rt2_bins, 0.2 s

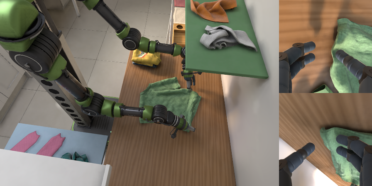R 702 -218 850, 52 19 -83, -81 42 -41, 37, tips 0 -28 146, 12 27 147, -12 27 147. L 737 76 841, 42 -20 -89, -22 -97 12, 36, tips 0 27 146, 12 -26 147, -12 -26 147. Base. Camera 478 -573 1766, -7 51 -86, 99 14 0

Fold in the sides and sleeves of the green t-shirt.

0 125 125 139 128 129 127 175 128 128 128 128 128 128 128 128 128 126 134 136 128 128 128 176 128 128 128 128 128 128 128 127 128 128 128 128
